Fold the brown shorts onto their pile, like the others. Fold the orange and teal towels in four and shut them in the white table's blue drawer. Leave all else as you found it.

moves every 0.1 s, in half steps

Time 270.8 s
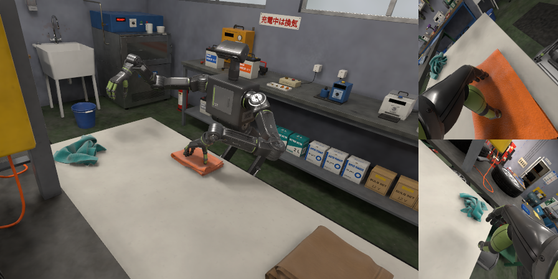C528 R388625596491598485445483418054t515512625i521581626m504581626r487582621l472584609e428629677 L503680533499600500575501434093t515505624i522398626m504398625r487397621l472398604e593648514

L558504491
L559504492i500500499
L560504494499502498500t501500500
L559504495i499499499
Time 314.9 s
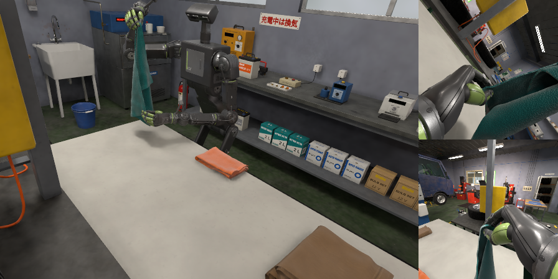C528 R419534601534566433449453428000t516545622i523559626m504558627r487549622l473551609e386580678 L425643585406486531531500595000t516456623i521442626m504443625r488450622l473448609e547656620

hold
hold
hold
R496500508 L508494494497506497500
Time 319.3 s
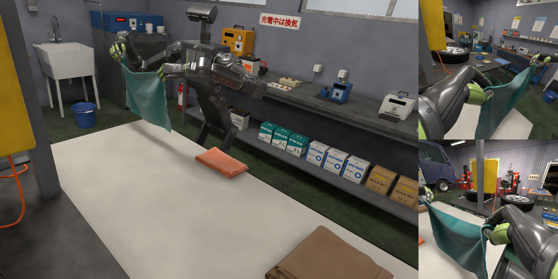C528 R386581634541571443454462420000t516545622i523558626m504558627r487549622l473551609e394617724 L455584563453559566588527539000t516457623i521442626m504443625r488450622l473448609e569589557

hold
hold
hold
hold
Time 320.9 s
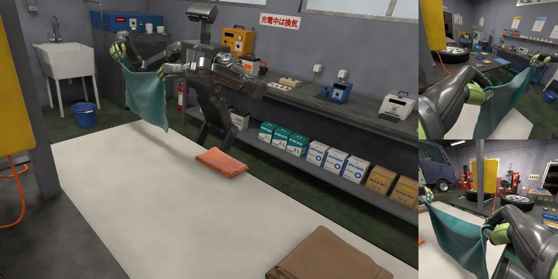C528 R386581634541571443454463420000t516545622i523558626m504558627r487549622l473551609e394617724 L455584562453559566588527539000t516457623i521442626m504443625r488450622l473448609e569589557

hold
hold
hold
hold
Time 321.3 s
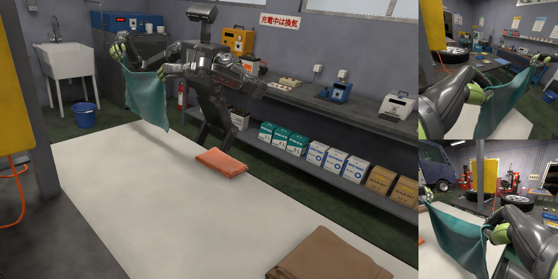C528 R386581634541571443454463420000t516545622i523558626m504558627r487549622l473551609e394617724 L455584562453559566588527539000t516457623i521442626m504443625r488450622l473448609e569589557

hold
hold
hold
hold
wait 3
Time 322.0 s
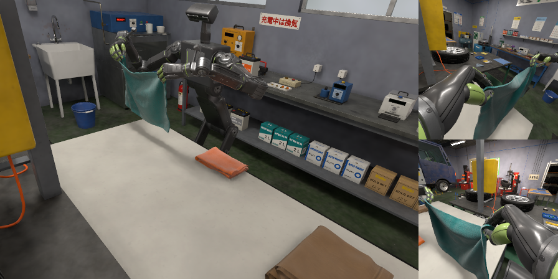C528 R386581634541571443454463420000t516545622i523558626m504558627r487549622l473551609e394617724 L455584562453559566588527539000t516457623i521442626m504443625r488450622l473448609e569589557

hold
hold
hold
hold
hold
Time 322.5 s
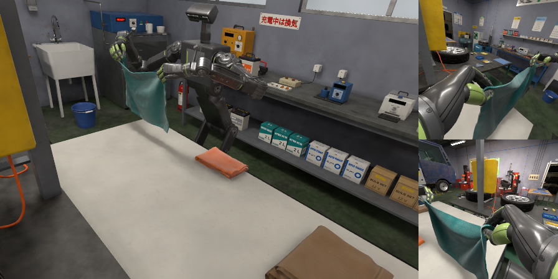C528 R386581634541571443454463420000t516545622i523558626m504558627r487549622l473551609e394617724 L455584562453559566588527539000t516457623i521442626m504443625r488450622l473448609e569589557

R503506503500502497500 L504482505496498501500e502488499
R503516503499502496500 L503466507493496501500e500480497
R503524503499502493500 L502452512491496502500
R501530502500502490500 L498444514488496502500
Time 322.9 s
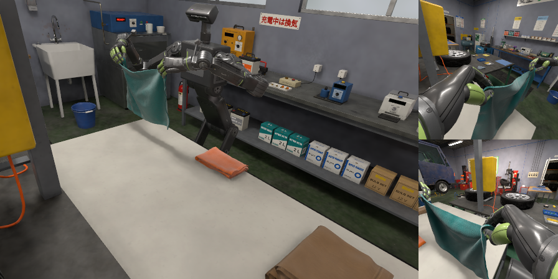C528 R386585634543569442451464420000t516545622i523558626m504558627r487549622l473551609e395620725 L455577564451562561587530539000t516457623i521442626m504443625r488450622l473448609e569586556

R503536500500502490500e521530501 L495436517486494501500
R504538499500502490500 L495434519486492501500
R506540498500502490500 L493436521487494503500
R509540498500502490500 L490436523485494504500
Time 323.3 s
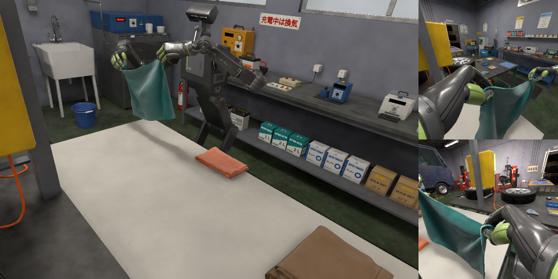C528 R387594633548566442447468421000t516545622i523558626m504558627r487549622l473551609e400626726 L453563567447568551584535540000t516457623i521442626m504443625r488450622l473448609e565581554

R509540498500504490500 L488438523484494503500
R507540497498504488500 L486440524486492501500
R512542493499504486500 L483442527487490500500
R518544488499504486500 L479442528487490500500
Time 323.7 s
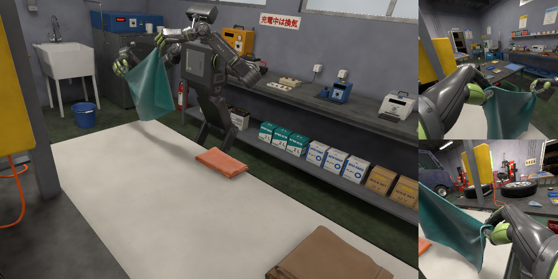C528 R389604631552560440442473423000t516545622i523558626m504558627r487549622l473551609e406633728 L449550572444573540582540541000t516457623i521442626m504443625r488450622l473448609e557575552

R530546476496504485500 L471440534487488500500e449446494
R539550466495506484500t506535478 L466440540488484497500e439438498
R547550462495508481500t504526486i497478491m500487494r500502500l500501500 L464442544489484496500e433436503
R547546462495506481500t501508497i498489496m500493496r500505500l499505500 L463448543490484498500e434442507
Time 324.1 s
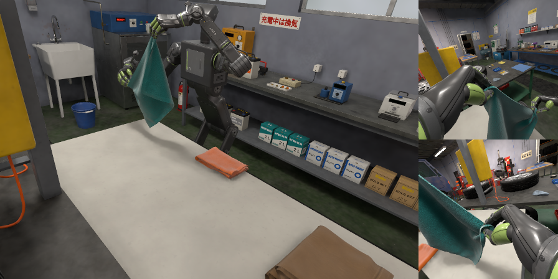C528 R398614623557550435436478427000t515545622i523559627m504558627r487550622l473552609e416641726 L441538580442577527578542547000t516457623i521442626m504443625r488450622l473448609e544562551

R537540470493506482500t500494502i498497498m500497498r500507500l499507500 L472460535489484499500e448448511
R526532482495506484500t500489503i499500499m500501499r501509500l500507500 L483474524489486499500
R515524493496506485500t500488503i499501499m500501499r501509500l500506500 L494486512493492498500
R508520501496506488500t500488501i500505499m500504498r501511500l500507500 L501492504
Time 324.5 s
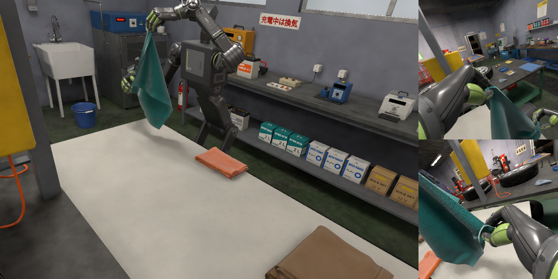C528 R402621619560540431430483430012t515533625i521559625m504561626r488559621l472561609e425647724 L437534584442580517575544550000t516457623i521442626m504443625r488450622l473448609e535553554

R504516505494506489500t500495500i500504500m500503498r500509500l500505500
R504514505494506489500t500497499i500505500m500504498r500510500l500505500
R502514506495506491500i500504501r500508500
R503512507495506491500t500496500i500506500m499503499r501510500l500505500
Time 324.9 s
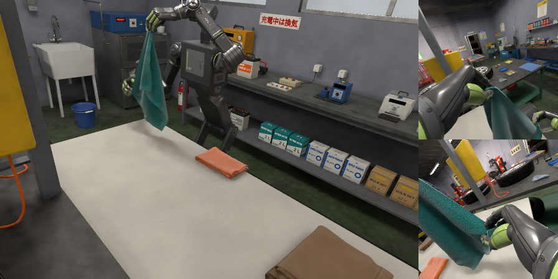C528 R403623619560532426426486434023t515529624i521565625m505569625r488568621l472567609e432650725 L437534584442580517575544550000t516457623i521442626m504443625r488450622l473448609e535553554

R503514507494506489500i500504500
R505518509493506488500t500494500i500505500m498503499r501509500l500506500
R501522514493510488500
R498528520492512486500t500494500i500505500m497502499r500508500l500505500
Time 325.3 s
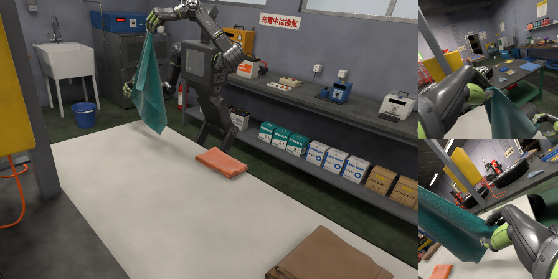C528 R404626621558521421421488440035t515523624i521571625m506576625r488576621l472573609e440652727 L437535584442580517575544550000t516456623i521442626m504444624r488450622l473448609e535553554

R496530527490512485500r500506501
R494534531490512485500t500495500i500505500m496500499r500507501l500505500
R491536533492512486500m496499500 L506488501500498503500
R491532533493510488500t500497500i500504500m497500500r501505500l501504500e546504506
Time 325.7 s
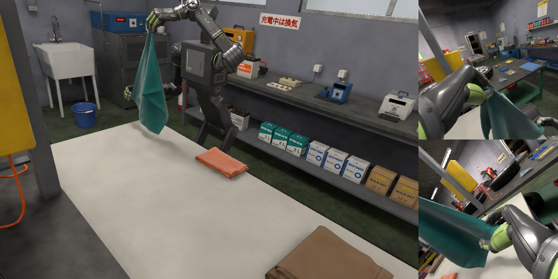C528 R403631626553507415416492447044t515518624i521576625m505578625r487582622l472579610e451653729 L437535584442580517575544550000t515455622i521445625m504446624r488450622l473448609e535553554

R490530529497510490500t500498500i500502500r501502500 L504490499
R490528523498508491500m496499500
R496508514m500500501r500496500
Rr500495500
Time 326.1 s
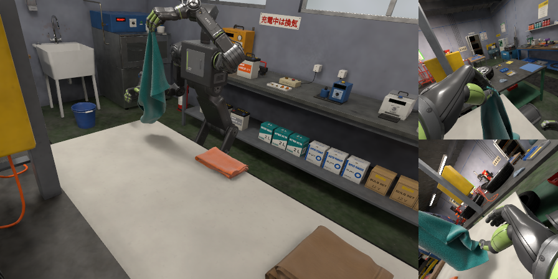C528 R401636630550503413413495450046t515516624i521577625m502578625r488582622l473581610e457654730 L437534583441579516574545550000t515455622i521445625m504445624r488450622l473448609e535553554

Rm501500500
R501498502m501500500r500498500
Rm501500500r500499500
hold
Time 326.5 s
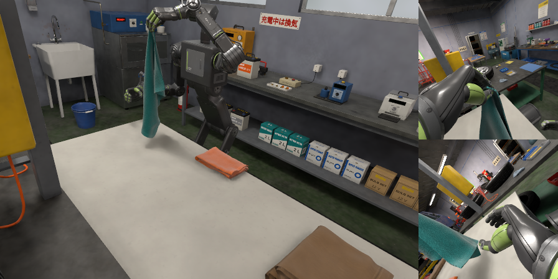C528 R401636630550503413413495450046t515516624i521577625m504578626r488579622l473581610e457654730 L437534583441579517574544550000t515455622i521445625m504445624r488450622l473448609e535553554

L503498503
L504498505
hold
hold
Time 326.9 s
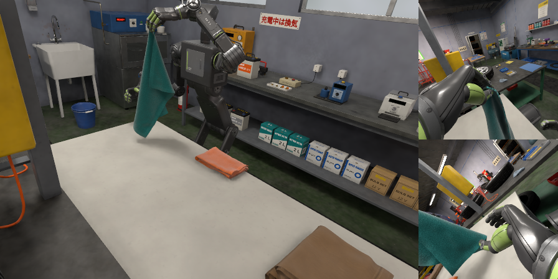C528 R401636630550503413413495450046t515516624i521577625m504578626r488579622l473581610e457654730 L437534584441579517574544550000t515455622i521445625m504445624r488450622l473448609e535553554

L501498502
hold
hold
hold
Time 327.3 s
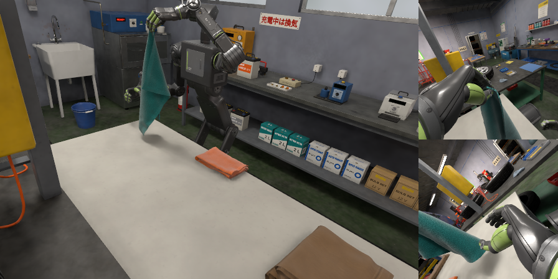C528 R401636630550503413413495450046t515516624i521577625m504578626r488579622l473581610e457654730 L437534584441579517574544550000t515455622i521445625m504445624r488450622l473448609e535553554

hold
hold
hold
hold
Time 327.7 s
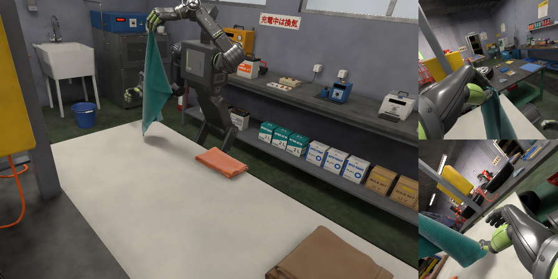C528 R401636630550503413413495450046t515516624i521577625m504578626r488579622l473581610e457654730 L437534584441579517574544550000t515455622i521445625m504445624r488450622l473448609e535553554

hold
hold
hold
hold
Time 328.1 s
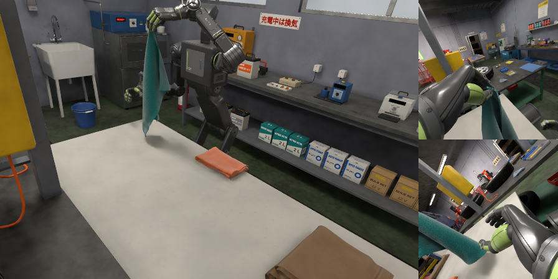C528 R401636630550503413413495450046t515516624i521577625m504578626r488579622l473581610e457654730 L437534584441579517574544550000t515455622i521445625m504445624r488450622l473448609e535553554

hold
hold
hold
hold
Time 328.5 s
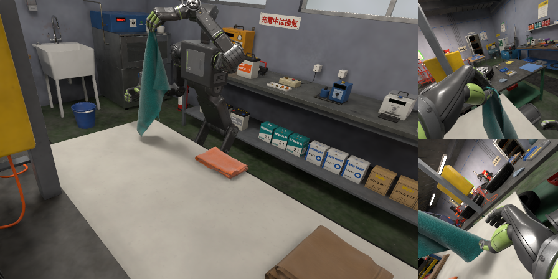C528 R401636630550503413413495450046t515516624i521577625m504578626r488579622l473581610e457654730 L437534584441579517574544550000t515455622i521445625m504445624r488450622l473448609e535553554

hold
hold
hold
hold
